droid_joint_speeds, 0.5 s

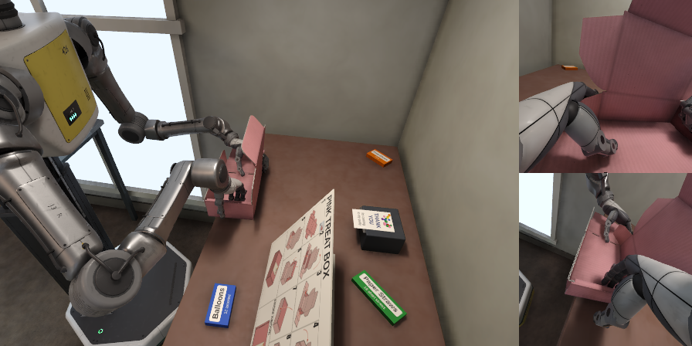R joints 33 42 -62 119 41 -64 16, 494 -87 833, -8 -12 -99, 51 85 -14, 55, tips 13 16 134, 25 87 136, 7 87 136, -11 92 131. L joints 3 13 -10 100 56 -46 9, 586 122 806, 7 -78 -63, -98 5 -18, 69, tips 13 -15 134, 24 -102 135, 7 -99 135, -12 -95 131. Torso joints 797. Base. Camera 553 -761 1551, 5 76 -65, 100 -8 -1

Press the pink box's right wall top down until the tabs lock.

[0.12, -0.19, -0.03, -0.03, -0.04, -0.55, 0.50, 0.31, -0.002, -0.009, 0.000, 0.000, 0.010, 0.000, 0.000, 0.010, 0.000, 0.000, 0.004, 0.000, 0.00, 0.00, 0.00, 0.00, 0.00, 0.00, 0.00, 0.23, 0.000, 0.000, 0.000, 0.000, 0.000, 0.000, 0.000, 0.000, 0.000, 0.000, 0.000, 0.000, 0.000, 0.000, 0.000, 0.000]
